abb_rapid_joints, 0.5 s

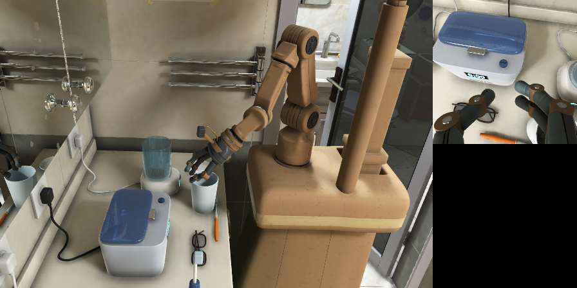R joints -42 9 141 73 -29 54, 364 161 1045, 70 12 -70, 21 -98 5, 22, tips 0 -18 122, 10 17 123, -10 18 123. Torso joints 512. Camera 352 974 1608, -5 -86 -50, -100 3 5
MoveAbsJ [-42.3,9.2,141.1,73.2,-28.8,54.2], vmax, fine, tool0;
g_MoveTo 21.5;
Set_thumb [0.0,-18.4,122.3];
Set_index [9.7,17.4,122.9];
Set_middle [-9.7,17.8,123.0];
Set_torso [512.1];

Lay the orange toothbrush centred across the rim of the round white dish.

MoveAbsJ [-35.9,13.1,139.5,46.2,-14.2,50.0], vmax, fine, tool0;
g_MoveTo 21.7;
Set_thumb [0.0,-17.8,122.3];
Set_index [9.7,16.8,122.9];
Set_middle [-9.7,17.9,123.0];
